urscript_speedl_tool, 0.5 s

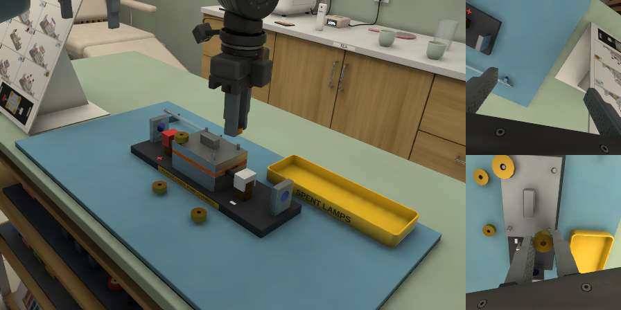R 24 279 619, 0 100 0, 47 0 88, 24. L -259 161 809, 0 100 0, -87 0 49, 110. Camera 1258, 3 48 88, 100 -7 0

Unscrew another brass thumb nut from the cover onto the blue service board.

speedl(in_tool([0.049, -0.169, 0.077, -0.01, 0.00, 2.07]), a=5) # right
rq_move(223) # right
speedl(in_tool([0.000, 0.000, 0.000, 0.00, 0.00, 0.00]), a=5) # left
rq_move(0) # left
